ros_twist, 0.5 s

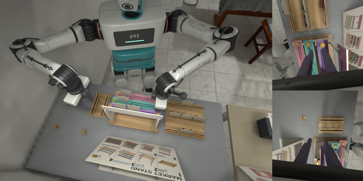R 420 -270 1071, -1 -1 -100, -90 43 0, 40. L 462 85 1014, 0 0 -100, 95 -30 0, 28. Base. Camera 723 -49 1730, -47 4 -88, 12 99 -2

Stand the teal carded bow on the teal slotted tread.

right_twist: {linear: {x: 0.000, y: 0.000, z: 0.000}, angular: {x: 0.00, y: 0.00, z: 0.00}}
right_gripper: {position: 0.040}
left_twist: {linear: {x: 0.027, y: 0.206, z: -0.103}, angular: {x: 0.00, y: 0.00, z: 0.00}}
left_gripper: {position: 0.028}
cmd_vel: {linear: {x: 0.000, y: 0.000}, angular: {z: 0.000}}
